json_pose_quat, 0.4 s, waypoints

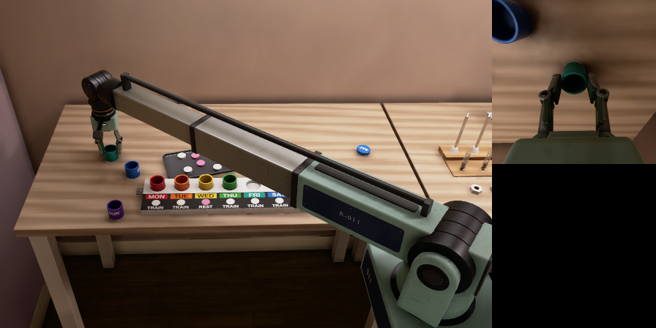R 812 -655 887, 0 0 -100, 100 2 0, 41. Base. Camera 467 568 1842, -5 -77 -64, -100 4 3
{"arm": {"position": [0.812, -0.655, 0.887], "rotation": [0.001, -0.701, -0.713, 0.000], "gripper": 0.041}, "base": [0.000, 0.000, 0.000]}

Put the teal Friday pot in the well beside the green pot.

{"arm": {"position": [0.797, -0.650, 0.911], "gripper": 0.033}}
